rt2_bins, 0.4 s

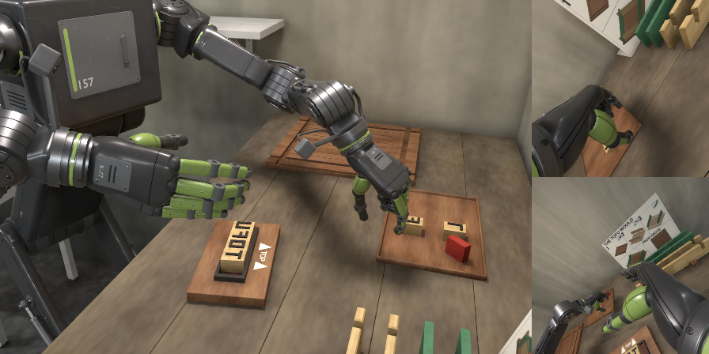R 536 -171 297, 10 97 -23, 99 -13 -11, 96, tips 15 -12 123, 21 106 124, 4 106 125, -13 107 122, -28 104 102. L 638 139 95, 0 19 -98, -100 6 1, 33, tips 15 -14 124, 15 -80 125, 6 -44 74, -10 -40 66, -22 -39 60. Base. Camera 923 -562 538, -55 71 -44, 80 61 0

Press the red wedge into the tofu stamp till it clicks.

0 128 128 128 128 128 128 0 128 128 128 128 128 128 128 128 128 128 128 128 128 128 128 184 182 116 181 125 82 167 128 128 128 128 128 128 128 128 128 128 128 128 128 128 128 128 128 128
